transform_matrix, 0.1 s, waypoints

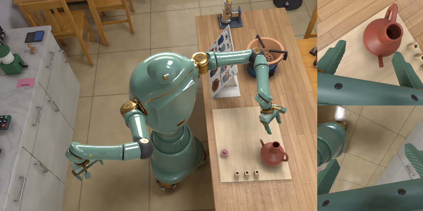R 195 -579 432, 0 0 -100, 0 -100 0, 110. L 561 324 251, 48 5 -87, 11 -99 0, 79. Base. Camera 935 -538 1821, -49 26 -84, 62 78 -12
right matrix: 1.000 0.001 -0.004 0.195 0.001 -1.000 -0.002 -0.579 -0.004 0.002 -1.000 0.432; gripper: 0.110
left matrix: 0.869 0.108 0.483 0.561 0.094 -0.994 0.053 0.324 0.486 0.000 -0.874 0.251; gripper: 0.079
base: 0.000 0.000 0.000

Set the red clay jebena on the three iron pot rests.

right matrix: 1.000 0.000 0.000 0.195 0.000 -1.000 0.000 -0.579 0.000 0.000 -1.000 0.432
left matrix: 0.863 0.088 0.497 0.589 0.076 -0.996 0.046 0.279 0.499 -0.002 -0.867 0.252
